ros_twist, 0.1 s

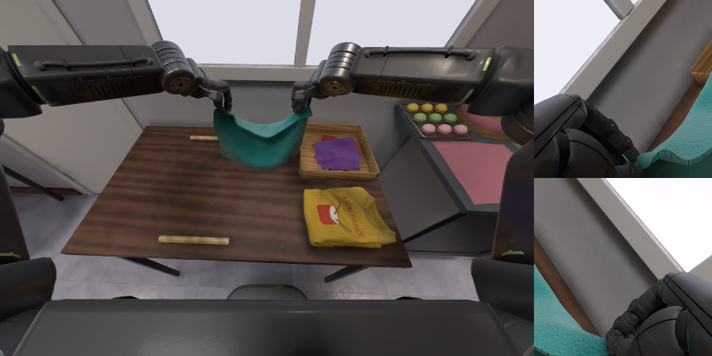R 614 -90 1021, 15 6 -99, 93 33 16, 0, tips 13 37 103, 17 43 105, 3 45 106, -10 38 102, -24 40 92. L 614 126 1020, 14 -6 -99, -91 40 -15, 2, tips 14 -31 104, 18 -46 106, 4 -47 105, -11 -40 103, -23 -41 92. Base. Head 0 54. Camera 128 0 1338, 59 0 -81, 0 -100 0

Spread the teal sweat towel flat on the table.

right_twist: {linear: {x: -0.002, y: -0.020, z: 0.127}, angular: {x: 0.04, y: -0.09, z: 0.06}}
right_gripper: {position: 0.000}
right_thumb: {thumb_x: 0.000, thumb_y: 0.000, thumb_z: 0.000}
right_index: {index_x: 0.000, index_y: 0.000, index_z: 0.000}
right_middle: {middle_x: 0.000, middle_y: 0.000, middle_z: 0.000}
right_ring: {ring_x: 0.000, ring_y: 0.000, ring_z: 0.000}
right_little: {little_x: 0.000, little_y: 0.000, little_z: 0.000}
left_twist: {linear: {x: -0.003, y: 0.012, z: 0.128}, angular: {x: -0.06, y: -0.10, z: 0.00}}
left_gripper: {position: 0.000}
left_thumb: {thumb_x: 0.000, thumb_y: 0.000, thumb_z: 0.000}
left_index: {index_x: 0.000, index_y: 0.000, index_z: 0.000}
left_middle: {middle_x: 0.000, middle_y: 0.000, middle_z: 0.000}
left_ring: {ring_x: 0.000, ring_y: 0.000, ring_z: 0.000}
left_little: {little_x: 0.000, little_y: 0.000, little_z: 0.000}
cmd_vel: {linear: {x: 0.000, y: 0.000}, angular: {z: 0.00}}
head: {pan: 0.00, tilt: 0.00}
